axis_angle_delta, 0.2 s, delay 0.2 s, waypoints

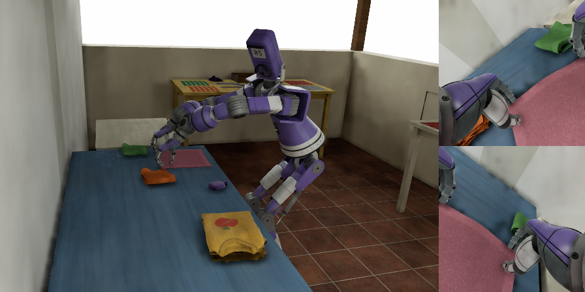R 668 -103 825, 2 0 -100, 100 -1 2, 30, tips 15 25 124, 21 69 125, 4 69 125, -13 70 122. L 671 101 824, 0 0 -100, -100 1 0, 30, tips 15 -24 124, 21 -69 126, 4 -70 126, -12 -70 122. Base. Camera 946 1940 1560, -27 -91 -32, -96 27 5

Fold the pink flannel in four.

right position: 0.0 0.0 -0.2; rotation: -0.15 -0.13 0.98 0.5; gripper: 2.9; thumb: 0.0 0.0 0.0; index: 0.0 0.1 0.0; middle: 0.0 0.0 0.0; ring: 0.0 0.0 0.0
left position: 0.0 0.0 -0.2; rotation: 0.40 0.08 -0.91 0.2; thumb: 0.0 0.0 0.0; index: 0.0 0.0 0.0; middle: 0.0 0.0 0.0; ring: 0.0 0.0 0.0
base: 0.1 0.0 0.0
